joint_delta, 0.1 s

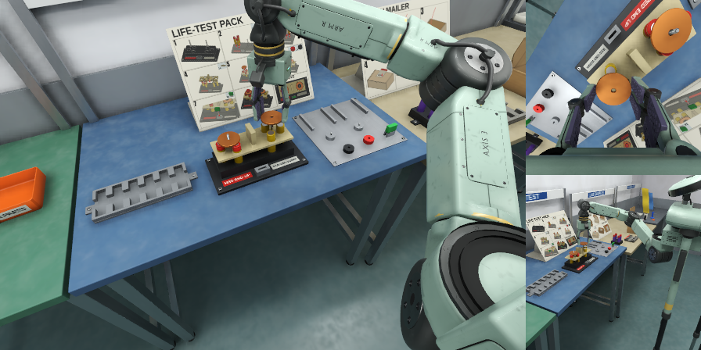R joints 46 109 -77 88 -71 103 -88, 747 14 134, -1 0 -100, 70 71 -1, 56. Torso joints 600. Base. Camera 236 232 517, 63 -22 -74, -39 -92 -5

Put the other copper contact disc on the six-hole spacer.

R502499500506497496502493 B500500500
